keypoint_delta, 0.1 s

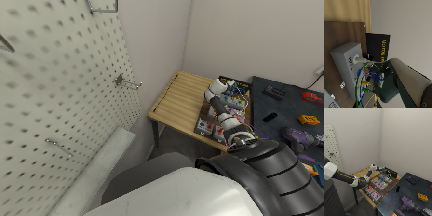R 501 560 541, 78 59 -20, 28 -5 96, 0, tips 18 35 106, 19 56 108, 7 45 63, -10 43 56, -22 42 51. Base. Head -22 53. Camera 666, 0 81 59, 100 0 0

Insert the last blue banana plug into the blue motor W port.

R500517499503500504500500496t501507497i501494496m500500500r500500500l500500501 B500500500
